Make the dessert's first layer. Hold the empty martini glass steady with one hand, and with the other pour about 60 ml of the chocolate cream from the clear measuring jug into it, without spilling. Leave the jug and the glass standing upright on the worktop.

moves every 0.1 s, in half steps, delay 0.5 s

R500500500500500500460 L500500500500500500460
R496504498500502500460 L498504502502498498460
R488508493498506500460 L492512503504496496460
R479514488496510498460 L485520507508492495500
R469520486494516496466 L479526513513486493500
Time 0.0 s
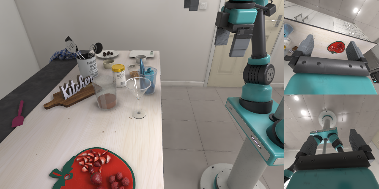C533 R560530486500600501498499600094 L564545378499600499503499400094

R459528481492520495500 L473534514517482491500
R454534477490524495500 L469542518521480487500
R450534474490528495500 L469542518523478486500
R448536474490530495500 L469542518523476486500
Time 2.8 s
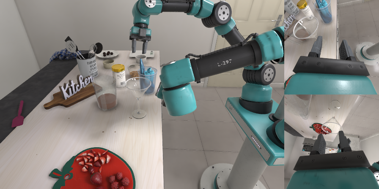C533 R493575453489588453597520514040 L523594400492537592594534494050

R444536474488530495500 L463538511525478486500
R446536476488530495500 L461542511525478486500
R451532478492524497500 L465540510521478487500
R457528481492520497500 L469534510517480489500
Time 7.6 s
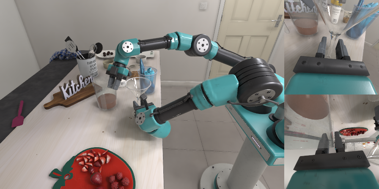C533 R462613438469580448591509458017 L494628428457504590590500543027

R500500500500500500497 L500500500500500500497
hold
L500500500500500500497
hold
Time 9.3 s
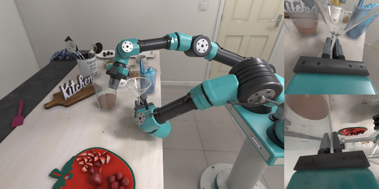C533 R462613438470580447591508459011 L494628428457504590590500543009

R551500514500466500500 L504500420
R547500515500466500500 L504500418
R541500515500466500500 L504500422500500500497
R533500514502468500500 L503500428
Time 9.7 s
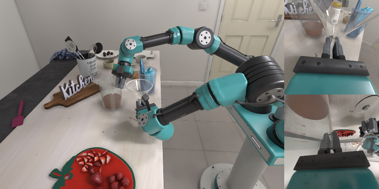C533 R472613439479580443597508476011 L496625421457504590590500543011

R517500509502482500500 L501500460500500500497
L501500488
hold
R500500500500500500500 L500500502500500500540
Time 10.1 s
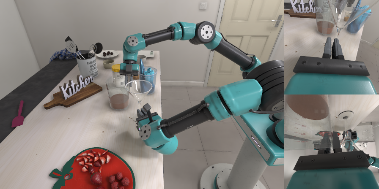C533 R484613443497579439599508506011 L497625401457504590590500543002

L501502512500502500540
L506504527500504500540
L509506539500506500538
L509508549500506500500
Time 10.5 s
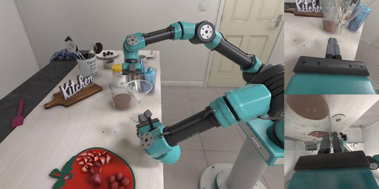C533 R486613444502580440599508514011 L497625396457504590590500543000

L504508560500506500500
L497508566500506500500
L490510557500504500500
L487508545
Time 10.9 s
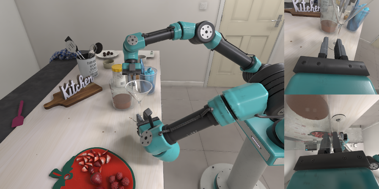C533 R486613444502580440599508514011 L499625401459504591591500541030

L485504535
L490504527
L493502520
L493500514
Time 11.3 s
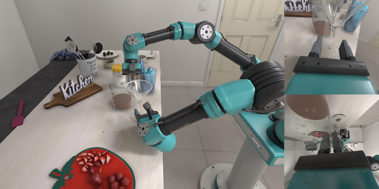C533 R486613444502580440599508514011 L499627413463504593593500537050

L495502508
hold
hold
L500500500500500500494
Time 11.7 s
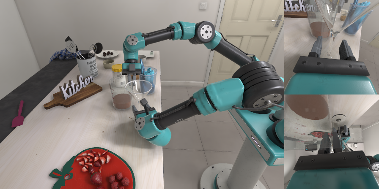C533 R486613444502580440599508514011 L496628420463504593593500537050

hold
hold
L500500500500500500494
hold
L500500500500500500494
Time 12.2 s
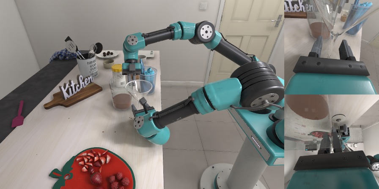C533 R486613444502580440599508514011 L495628422463504593593500537050

hold
L500500500500500500494
hold
L500500500500500500494
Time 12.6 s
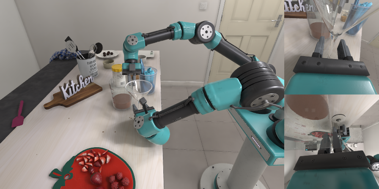C533 R486613444502580440599508514011 L495628422463504593593500537038

hold
L500500500500500500494
hold
L500500500500500500495
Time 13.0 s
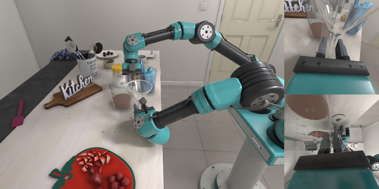C533 R486613444502580440599508514011 L495628422463504593593500537026

hold
L500500500500500500497
hold
hold
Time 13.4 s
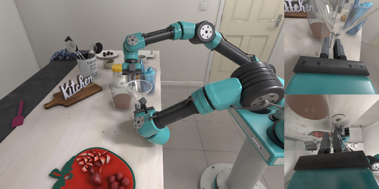C533 R486613444502580440599508514011 L495628422463504593593500537014

hold
L502498496
L505496488
L508490476
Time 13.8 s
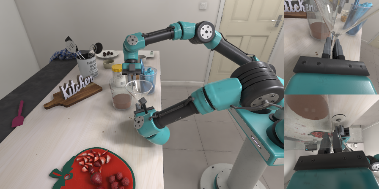C533 R486613444502580440599508514011 L495628422463504593593500537009

L510486467
L507490456
L504494444
L502498438
L503498436
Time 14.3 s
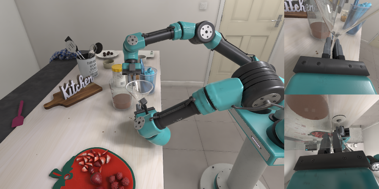C533 R486613444502580440599508514011 L496628420463504593593500537009

L503498436
L502498438
L502502448
L501508462
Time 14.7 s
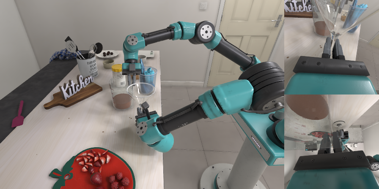C533 R486613444502580440599508514011 L497626409463504593593500537009

L499510480
L501512492
L500508500
hold
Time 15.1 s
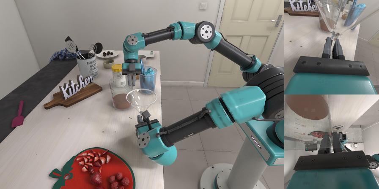C533 R486613444502580440599508514011 L498626395463503593593500537009

hold
R504500502500494500500
R510500505500488500500
R513498509500480502500
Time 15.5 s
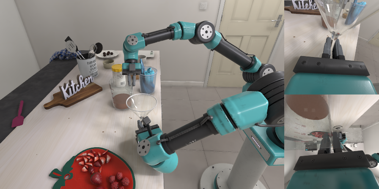C533 R486613444502580440599508514011 L498628392463503593593500537009

R517498513500474500500
R515498515500472500500
R511498515498470502500
R507498515500470502500
R505500512500472500500
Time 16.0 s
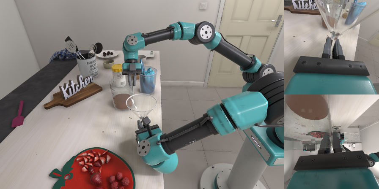C533 R487613444505580440598508518011 L498628392463503593593500537009

R501500510500478500500
R499500508500484502500
hold
hold
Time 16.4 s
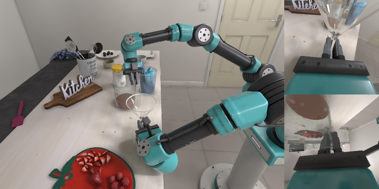C533 R490613447518579442592508539011 L498628392463503593593500537009

R498498500500500502535
hold
hold
hold
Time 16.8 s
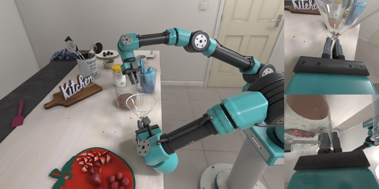C533 R491613450528580446584507554011 L498628392463503593593500537009

hold
hold
hold
R500488500
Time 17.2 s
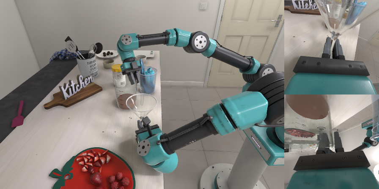C533 R491613450527580446583508555026 L498628392463503593593500537009

R500472500
R500452500
R502442498502500502500
R505450492511498511500
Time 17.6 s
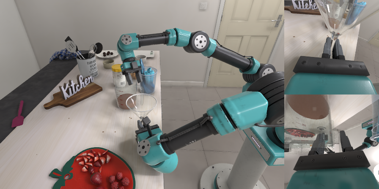C533 R491613450527580446583508555046 L498628392463503593593500537009

R509470489521496520500
R511488487524496524500
R511496487524496526500
R511498487524496526500 L500502500
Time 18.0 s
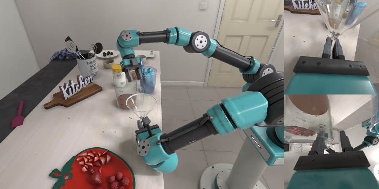C533 R491607450527580446583508555046 L498628392463503593593500537009

R511498487526496524500
R509498487526496524500
R509500487526496526500
R509500489526496526500
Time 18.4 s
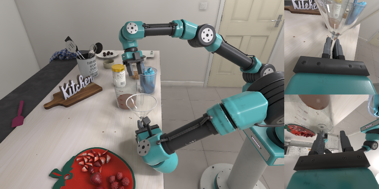C533 R492600448518589458581511558046 L498628392463503593593500537009

R509500487524496524500
R509500487524496526500
R511502487526496526500
R511504487526498524500
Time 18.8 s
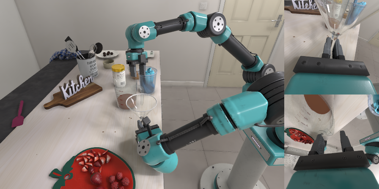C533 R495599444499598479576515564046 L498628392463503593593500537009

R509504487526498526500
R509508487526496526500
R511508487524496524500
R511510487524496524500
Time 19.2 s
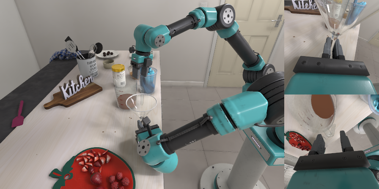C533 R497599442482598495571516569046 L498628392463503593593500537009

R509512487526496526500
R509514487526496526500
R509514487524494526500
R509516487526494524500
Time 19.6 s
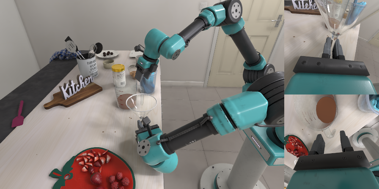C533 R499600439464592513566515574046 L498628392463503593593500537009

R509516485526496524500
R509516485526496526500
R509516487524496526500
R511516485524496524500
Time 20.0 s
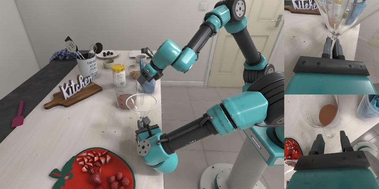C533 R502603435445578530560512579046 L498628392463503593593500537009

R511514485524496524500
R509512487521496522500
R509512489519496517500
R507508492513498513500
